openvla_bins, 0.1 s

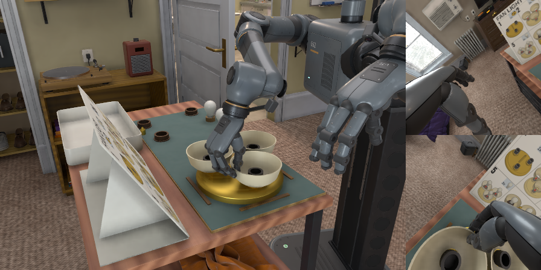R 75 85 837, 30 81 51, -83 48 -29, 0, tips 17 39 123, 24 53 124, 6 51 125, -14 43 56. L 225 18 528, 4 91 42, 88 -23 42, 96, tips 17 13 122, 29 -106 123, 6 -107 125, -18 -107 121. Camera 518, -3 -91 -41

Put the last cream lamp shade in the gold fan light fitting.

128 128 127 128 128 128 0 127 118 133 128 133 130 128 132 130 128 128 128 128 128 128 128 128 128 255 128 128 128 128 128 128 128 128 128 128 128 128
